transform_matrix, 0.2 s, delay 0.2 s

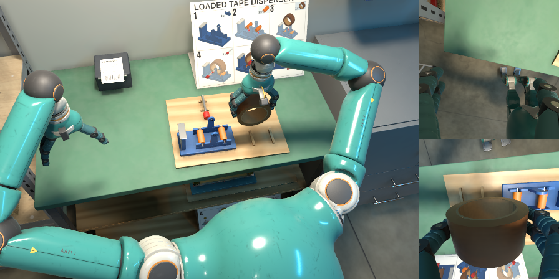R 429 -175 178, 0 -1 -100, 21 98 -1, 97, tips 0 -59 146, 12 55 147, -12 55 147. L 437 334 229, 0 0 -100, 0 -100 0, 126, tips 0 75 145, 12 -74 147, -12 -74 147. Base. Camera -131 238 1038, 49 -24 -84, -38 -92 4
right matrix: -0.977 0.214 -0.002 0.429 0.214 0.977 -0.008 -0.175 0.001 -0.008 -1.000 0.178; gripper: 0.097; thumb: 0.000 -0.059 0.146; index: 0.012 0.055 0.147; middle: -0.012 0.055 0.147
left matrix: 1.000 0.001 0.001 0.437 0.001 -1.000 0.000 0.334 0.001 0.000 -1.000 0.229; gripper: 0.126; thumb: 0.000 0.075 0.145; index: 0.012 -0.074 0.147; middle: -0.012 -0.074 0.147
base: 0.000 0.000 0.000

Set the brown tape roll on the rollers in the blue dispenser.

right matrix: -0.977 0.215 0.000 0.453 0.215 0.977 -0.006 -0.088 -0.001 -0.006 -1.000 0.178; gripper: 0.082; thumb: 0.000 -0.040 0.146; index: 0.012 0.043 0.148; middle: -0.012 0.042 0.148
left matrix: 1.000 0.001 0.001 0.437 0.001 -1.000 -0.001 0.335 0.001 0.001 -1.000 0.229
